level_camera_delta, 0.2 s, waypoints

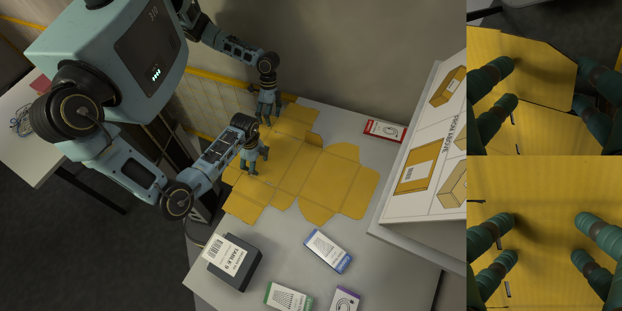R -104 836 498, 1 100 0, 54 0 84, 48, tips 19 -32 131, 19 32 131, -19 32 131, -19 -33 131. L -45 843 703, -12 93 -35, 51 36 78, 48, tips 19 32 131, 19 -32 131, -19 -32 131, -19 32 131. Base. Camera 854, -19 82 54, 98 22 0

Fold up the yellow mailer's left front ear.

R500507500501500500501t501502500i500502500m500499500r500502500 L497480495500500500501t500499500i500500500m500500500r500500500
